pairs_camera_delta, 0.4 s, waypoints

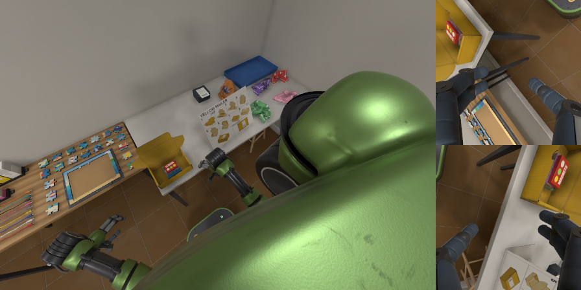R -56 145 858, -46 21 86, -77 -57 -28, 87, tips 0 -53 145, 12 51 146, -12 51 146. L -469 383 698, 19 -5 98, -26 96 10, 57, tips 0 38 145, 12 -37 147, -12 -36 146. Base. Camera 949, 0 -50 -86

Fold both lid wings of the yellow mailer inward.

R: position x=+13 y=-21 z=-8 rotation rx=-0.3 ry=+0.7 rz=+8.4 grip=+1 index index_x=+0 index_y=+1 index_z=+0 middle middle_x=+0 middle_y=+1 middle_z=+0 | L: position x=-1 y=+0 z=+0 rotation rx=-0.1 ry=+0.1 rz=+0.1 grip=+1 thumb thumb_x=+0 thumb_y=+0 thumb_z=+0 index index_x=+0 index_y=+0 index_z=+0 middle middle_x=+0 middle_y=+0 middle_z=+0 | base forward=+0 left=+0 turn_left=+0.0
